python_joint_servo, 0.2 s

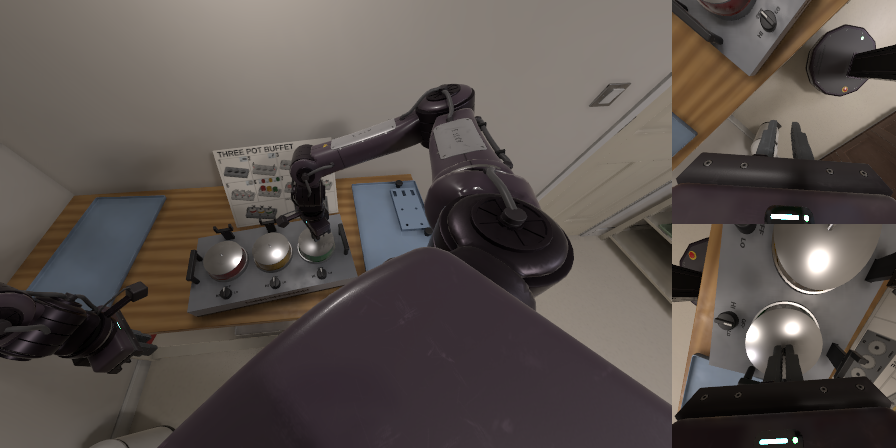R joints 83 59 -108 106 -68 -10 56, 421 -274 142, 0 0 -100, 99 -17 0, 5. L joints 100 45 -115 110 -71 1 -113, 438 193 217, 0 0 -100, -100 -7 0, 20. Torso joints 921. Base. Head -45 55. Camera 107 -52 761, 40 -40 -82, -71 -71 0
right.servo_j([1.451, 1.026, -1.882, 1.848, -1.182, -0.172, 0.971])
right.gripper.move(0.005)
left.servo_j([1.749, 0.792, -2.001, 1.923, -1.239, 0.011, -1.969])
left.gripper.move(0.020)
torso.move(0.921)
base.move(0.000, 0.000, 0.000)
head.move(-0.785, 0.961)

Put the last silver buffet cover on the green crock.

right.servo_j([1.449, 1.026, -1.883, 1.848, -1.181, -0.172, 0.970])
right.gripper.move(0.023)
